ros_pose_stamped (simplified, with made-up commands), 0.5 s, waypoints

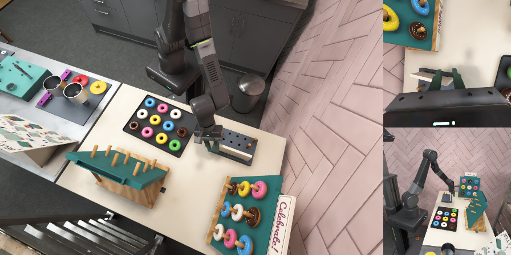R 350 472 124, 17 44 -88, 42 -84 -34, 26. Base. Camera 597 552 888, -32 -26 -91, -60 80 -1
pose: {position: {x: 0.3496, y: 0.4718, z: 0.1241}, orientation: {x: -0.951, y: -0.191, z: -0.129, w: 0.206}}
gripper: {position: 0.0258}
base: {forward: 0.0000, left: 0.0000, turn_left: 0.000}

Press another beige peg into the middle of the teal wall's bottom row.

pose: {position: {x: 0.2199, y: 0.5847, z: 0.1105}, orientation: {x: -0.990, y: -0.139, z: -0.003, w: 0.011}}
base: {forward: 0.0002, left: 0.0000, turn_left: 0.000}
